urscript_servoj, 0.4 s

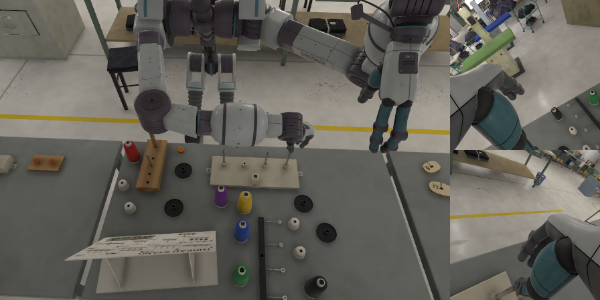R joints 112 -6 -92 84 109 -61 -46, 482 394 917, 0 -1 -100, -64 77 0, 29, tips 21 33 153, 34 82 154, 9 82 154. L joints 118 52 -35 88 66 -110 20, 741 443 1369, 0 0 -100, -100 0 0, 119, tips 21 14 152, 30 -130 154, 6 -130 154. Torso joints 414. Base. Camera 1183 134 1850, -58 -2 -81, -5 100 0
servoj([1.9626, -0.1126, -1.6055, 1.4728, 1.9063, -1.0577, -0.7951]) # right
rq_move(193) # right
set_thumb([0.021, 0.033, 0.153]) # right
set_index([0.034, 0.082, 0.154]) # right
set_middle([0.009, 0.082, 0.154]) # right
servoj([2.0553, 0.9156, -0.6114, 1.5368, 1.1460, -1.9282, 0.3545]) # left
rq_move(0) # left
set_thumb([0.021, 0.014, 0.152]) # left
set_index([0.030, -0.130, 0.154]) # left
set_middle([0.006, -0.130, 0.154]) # left
set_torso([0.414])
set_base([0.000, 0.000, 0.0000])

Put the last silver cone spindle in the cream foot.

servoj([1.9763, -0.1110, -1.6033, 1.4757, 1.9204, -1.0573, -0.7946]) # right
rq_move(192) # right
set_thumb([0.022, 0.033, 0.153]) # right
set_index([0.033, 0.082, 0.154]) # right
set_middle([0.009, 0.083, 0.154]) # right
servoj([2.0570, 0.9153, -0.6114, 1.5374, 1.1459, -1.9294, 0.3549]) # left
set_base([0.000, 0.000, 0.0002])
